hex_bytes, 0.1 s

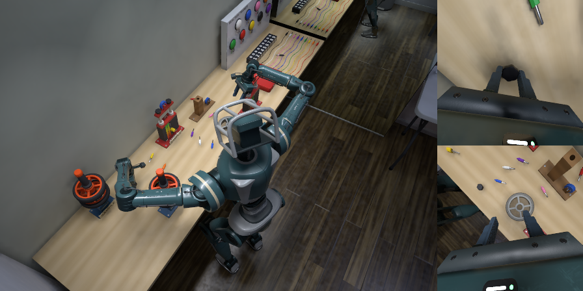R 94 1233 1226, -36 92 -18, -45 0 89, 54. L -491 1481 812, -1 100 2, 28 2 -96, 33. Base. Camera 1521, -1 81 59, 100 1 0

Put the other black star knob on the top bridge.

84C7788D77D37AE8878288477ED73C8047FD7C0FFF800800800
